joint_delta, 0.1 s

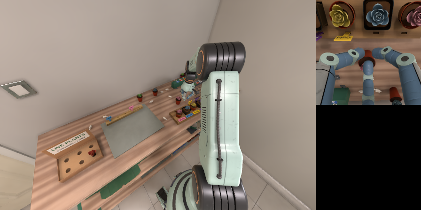R joints 38 32 87 4 55 -96, 428 -346 984, -1 -2 -100, 56 83 -2, 16, tips 0 -16 146, 13 8 146, -14 8 147. Torso joints 283. Base. Head -33 46. Camera 39 166 1535, 58 -38 -72, -55 -84 0

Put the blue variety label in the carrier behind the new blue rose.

R451472533500492544501t500500500i500500500m500500500 B500500500
